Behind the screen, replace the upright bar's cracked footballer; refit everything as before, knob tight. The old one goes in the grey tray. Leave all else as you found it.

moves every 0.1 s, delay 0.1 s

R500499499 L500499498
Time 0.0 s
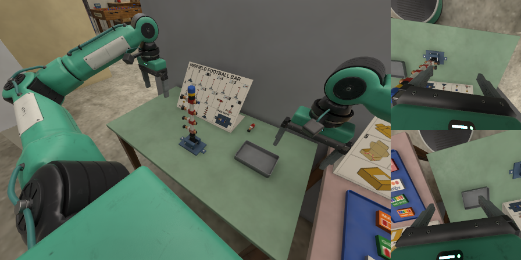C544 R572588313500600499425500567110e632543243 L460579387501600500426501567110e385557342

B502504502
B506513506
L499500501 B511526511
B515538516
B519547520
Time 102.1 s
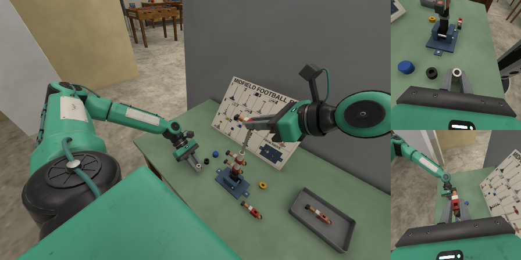C544 R538571327445559559573500569017e616496227 L505649339558559444431500428019e396568351

R500506498 L500492499
R500513498 L500482499
R500523499 L502469498
R500532499 L506457497
R500537499 L509452495
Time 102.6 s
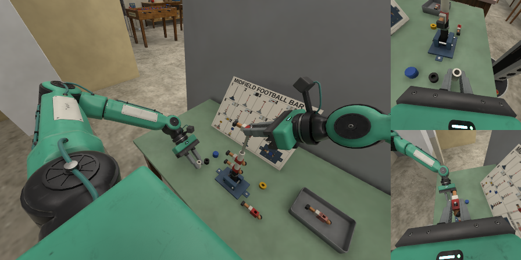C544 R538581327445559559573500569017e617499232 L506637339558559444431500428019e392565348

R500537499 L512450494
R500534499 L514450494
R500528499 L515450493
R500520499 L515450492
R500511499e500506506 L515450492e506491505
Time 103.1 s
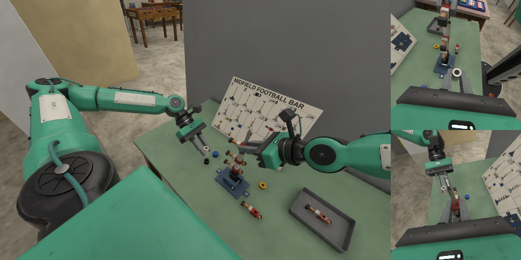C544 R538597327445559559573500569017e617507240 L513610336558559444431500428019e391562348

R500505499 L515450493
R500501499500500501518 L515450493
L515451493
R501500498 L515451493
R505498493 L514450492
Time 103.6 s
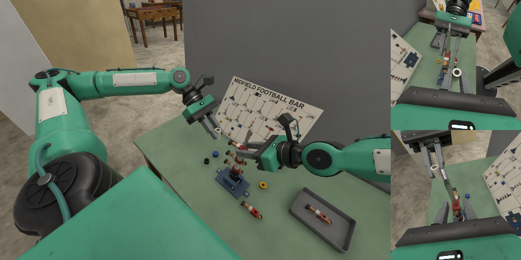C544 R538599327444558559573500569035e617508241 L520586333558559444431500428019e395557351

R510498486 L514452492
R517502478 L515459492
R521509472 L516470492e517486510
R519521470 L516483492
R514532471 L514492492
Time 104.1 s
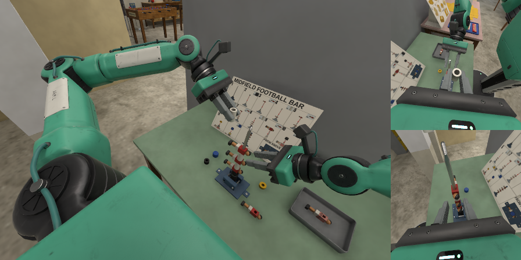C544 R546604316444558559573500569035e626511232 L529565329558559444430500428019e405550357

R511540473 L508498495
R510542473
R510543472
R510542472
R510541473
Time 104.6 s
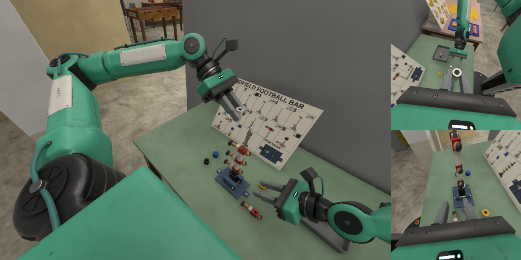C544 R552624303444558559573500569035e632523231 L531565328558559444431500428019e407550358

R509539475
R507529481e513530491
R505518487e511523489
R502508493e507514492
Re503506496
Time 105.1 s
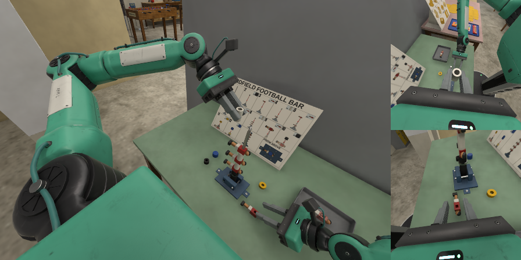C544 R555640293444558559573500569035e639539228 L531565328558559444431500428019e407550358

hold
R500499500
hold
hold
hold
hold
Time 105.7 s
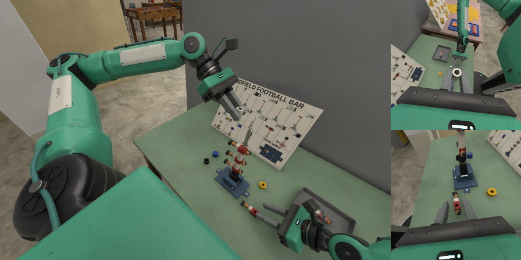C544 R555640293444559559573500569035e640540227 L531564328558559444431500428019e407550358

R498505500 L508499495
R496512502 L517500492501499500500
R495519504 L521500491
R495521505 L518500491
R495517503 L512501493
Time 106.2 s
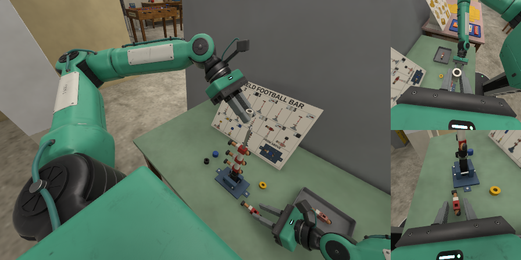C544 R553647295444559559573501569035e639546232 L538565325558559444431500428019e414547362

R497510502501500499500 L506503495500500499500
R498505501 L502505497
R499502500500500500478 L500510498
Re503507495 L500517498
L500524498
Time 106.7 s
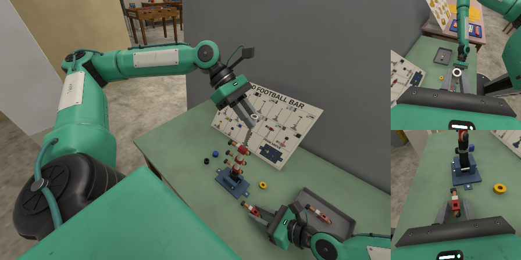C544 R552651296444559559572500569023e638549234 L540569324559559444431500428019e416548362

L500532499
R500498499 L499537499e500508500
R500492499 L499536499
R499483499 L500530498
R498469500 L500521498
